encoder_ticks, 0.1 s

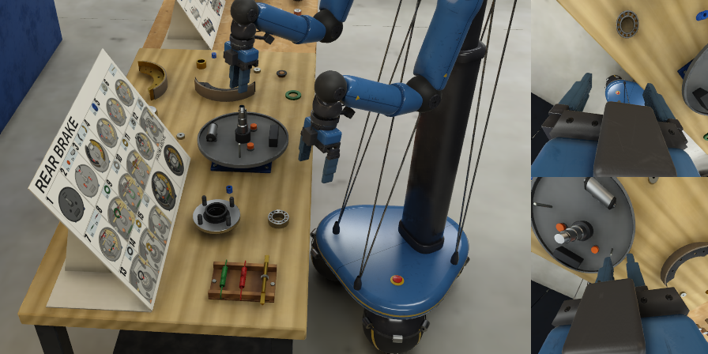R joints -10 17 104 0 -114 -7, 537 -137 1030, 13 3 -99, 29 -96 1, 26. L joints 5 9 109 0 -110 0, 500 252 997, 14 1 -99, 8 -100 0, 94. Torso joints 791. Base. Camera 1182 1396 2038, -33 -70 -63, -90 44 -1
1938,2246,3226,2051,755,1967,26,2105,2149,3288,2048,800,2045,94,791,0,0,2048

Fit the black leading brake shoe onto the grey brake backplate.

2021,2218,3208,2051,755,2015,26,2104,2149,3288,2047,800,2046,94,791,0,0,2048
